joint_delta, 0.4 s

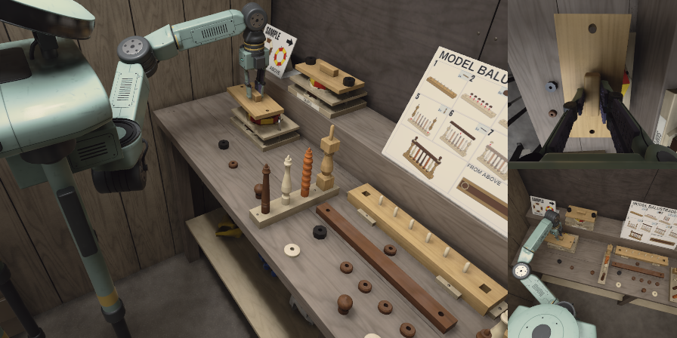R joints -66 114 83 79 68 101 -102, 736 218 158, 0 1 -100, 100 -8 0, 23. Torso joints 618. Base. Camera 113 -821 763, 41 68 -61, 86 -51 0

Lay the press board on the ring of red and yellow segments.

R507504503504491496446477 B500500500
